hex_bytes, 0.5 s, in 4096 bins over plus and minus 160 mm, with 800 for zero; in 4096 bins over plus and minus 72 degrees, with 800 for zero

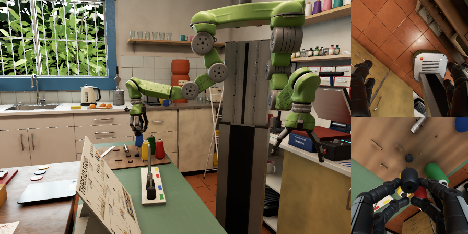R -194 317 1279, 13 99 -6, 47 -1 88, 26, tips 19 -21 146, 18 22 147, -18 9 143, -18 -8 142. L 432 277 795, 0 100 0, -88 0 48, 126, tips 18 74 147, 18 -74 147, -18 -74 147, -18 74 147. Base. Camera 484, 0 18 98, 100 -1 0

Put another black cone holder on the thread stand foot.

41A3E18BB7597FC383E8B8017EF80F80081B80F80081680B8007EB80B7FE7F6802800800800000800800800800800800800800800800800800800800800
